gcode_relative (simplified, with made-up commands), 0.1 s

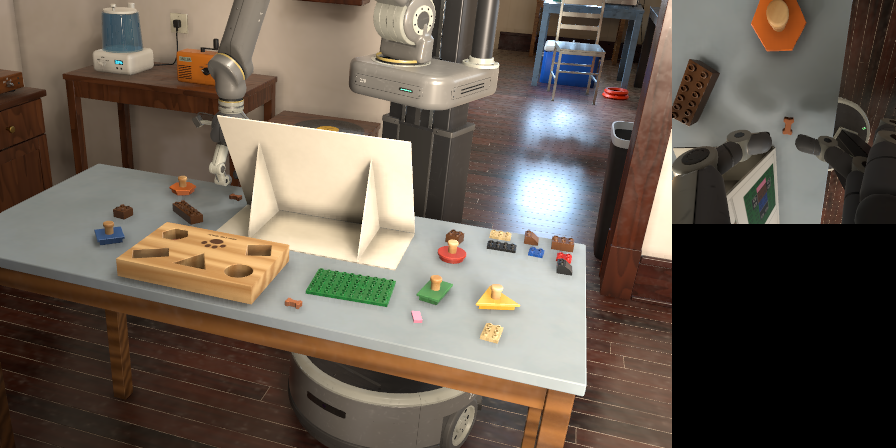R 413 -233 54, 0 0 -100, -95 -30 0, 28, tips 0 -27 158, 30 122 159, 0 24 160, -30 125 157. Camera 1524 977 677, -72 -57 -41, -64 77 5

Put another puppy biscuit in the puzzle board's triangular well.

G91 G1 X-2.6 Y0.7 Z-1.8 A0.0 B-0.1 C-0.8 S28.2
